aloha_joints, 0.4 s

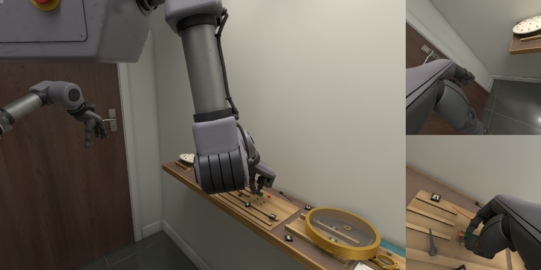R joints -14 11 94 -20 -65 70, 354 -416 42, -2 6 -100, 52 -85 -7, 1, tips 14 35 124, 21 57 125, 5 45 63, -12 42 56, -28 39 52. L joints -9 23 124 -164 76 -167, 403 223 199, 0 0 -100, -100 0 0, 96, tips 15 12 123, 26 -105 124, 5 -106 125, -16 -106 122, -40 -102 103. Torso joints 661. Base. Camera -400 -299 466, 96 11 -28, 11 -99 0
[-0.161, 0.399, 2.167, -2.861, 1.329, -2.915, 1.00, 0.015, 0.012, 0.123, 0.026, -0.105, 0.124, 0.005, -0.106, 0.125, -0.016, -0.106, 0.122, -0.040, -0.102, 0.103, -0.250, 0.200, 1.645, -0.348, -1.128, 1.218, 0.01, 0.014, 0.035, 0.124, 0.021, 0.057, 0.125, 0.005, 0.045, 0.063, -0.012, 0.042, 0.056, -0.028, 0.039, 0.052, 0.661, 0.000, 0.000, 0.000]

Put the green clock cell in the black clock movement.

[-0.161, 0.398, 2.167, -2.861, 1.329, -2.915, 1.00, 0.015, 0.012, 0.123, 0.026, -0.105, 0.124, 0.005, -0.106, 0.125, -0.016, -0.106, 0.122, -0.040, -0.102, 0.103, -0.240, 0.162, 1.710, -0.210, -0.994, 0.663, 0.00, 0.017, 0.048, 0.120, 0.020, 0.045, 0.120, 0.005, 0.045, 0.063, -0.012, 0.042, 0.056, -0.027, 0.039, 0.052, 0.661, 0.000, 0.000, 0.000]
